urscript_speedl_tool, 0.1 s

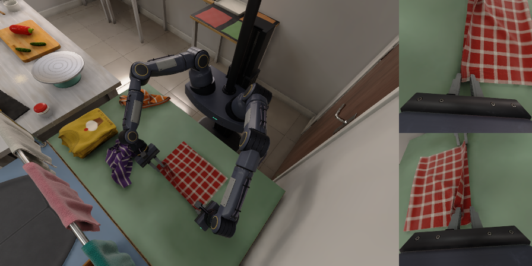R -135 923 345, 58 73 -35, -67 19 -72, 20. L 70 927 148, -30 88 38, 68 -8 73, 20. Base. Camera 1747, 6 86 51, 100 -7 0

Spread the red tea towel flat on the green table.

speedl(in_tool([-0.011, 0.009, -0.055, -0.25, -0.01, -0.22]), a=5) # right
rq_move(204) # right
speedl(in_tool([0.008, -0.031, -0.035, 0.19, -0.05, 0.05]), a=5) # left
rq_move(203) # left
set_base([0.000, 0.000, 0.00])
